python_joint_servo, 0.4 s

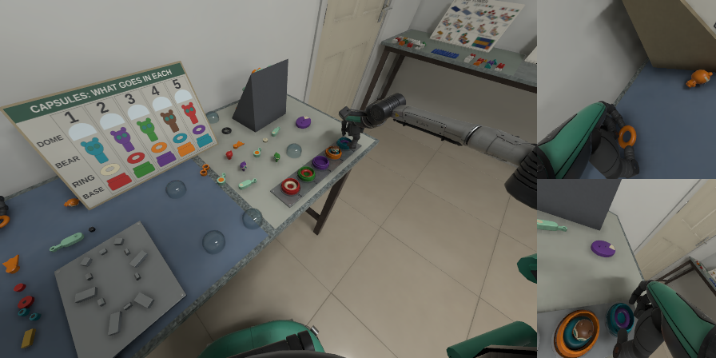R joints 77 59 -83 67 -112 41 -153, 637 -449 25, 0 0 -100, 98 -18 1, 29, tips 16 16 107, 16 77 108, 6 44 73, -10 40 63, -22 40 57. L joints 70 75 -84 67 96 -31 -7, 542 566 -2, 0 1 -100, -100 -8 0, 20, tips 16 -22 106, 17 -70 107, 6 -43 71, -10 -40 63, -21 -39 56. Torso joints 241. Base. Head -14 42. Camera 136 -20 489, 63 -18 -76, -24 -97 3
right.servo_j([1.346, 1.037, -1.455, 1.170, -1.953, 0.721, -2.672])
right.gripper.move(0.029)
right.move_thumb(0.016, 0.016, 0.107)
right.move_index(0.016, 0.077, 0.108)
right.move_middle(0.006, 0.044, 0.073)
right.move_ring(-0.010, 0.040, 0.063)
right.move_little(-0.022, 0.040, 0.057)
left.servo_j([1.214, 1.313, -1.460, 1.175, 1.667, -0.547, -0.115])
left.gripper.move(0.020)
left.move_thumb(0.016, -0.022, 0.106)
left.move_index(0.017, -0.070, 0.107)
left.move_middle(0.006, -0.043, 0.071)
left.move_ring(-0.010, -0.040, 0.063)
left.move_little(-0.021, -0.039, 0.056)
torso.move(0.241)
base.move(0.000, 0.000, 0.000)
head.move(-0.245, 0.734)

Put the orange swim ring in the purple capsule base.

right.servo_j([1.446, 1.026, -1.465, 1.252, -2.030, 0.861, -2.510])
right.move_thumb(0.016, 0.017, 0.107)
right.move_ring(-0.010, 0.040, 0.065)
right.move_little(-0.021, 0.040, 0.059)
left.servo_j([1.307, 1.428, -1.407, 1.370, 1.542, -0.691, 0.022])
left.gripper.move(0.005)
left.move_thumb(0.017, -0.025, 0.105)
left.move_index(0.017, -0.066, 0.106)
left.move_middle(0.006, -0.043, 0.067)
left.move_ring(-0.010, -0.040, 0.059)
left.move_little(-0.021, -0.040, 0.054)
